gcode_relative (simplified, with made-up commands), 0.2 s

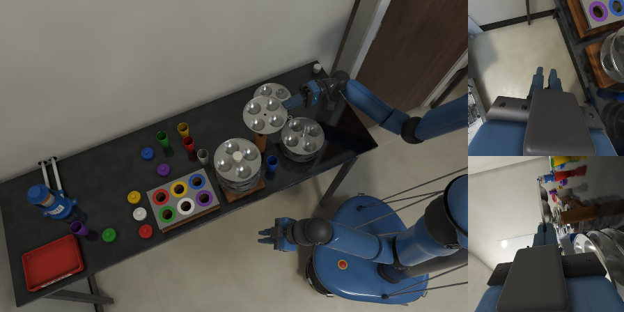R 620 -26 167, 48 88 -7, -3 -6 -100, 5. L 425 404 99, 57 31 -76, 51 -86 4, 14. Base. Camera 333 639 1234, 27 -33 -90, -81 -59 -3

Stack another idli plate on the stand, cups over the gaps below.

T1 G91 G1 X-40.7 Y-18.1 Z13.5 A1.0 B-0.6 C5.7 S0.0
